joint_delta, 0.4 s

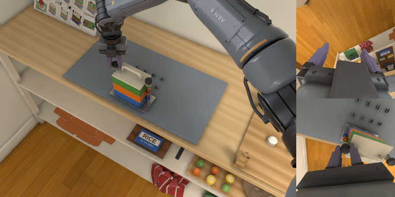R joints -39 102 -20 63 -37 33 13, 242 -790 1022, 0 1 -100, -93 37 0, 26. L joints 20 -6 -56 93 37 -113 21, 384 -76 1012, 0 0 -100, 0 -100 0, 94. Torso joints 598. Base. Camera 360 -93 1794, -20 -53 -82, -95 32 2

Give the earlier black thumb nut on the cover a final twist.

R491500508496500502504510 L500500500499500500500500 B500500500
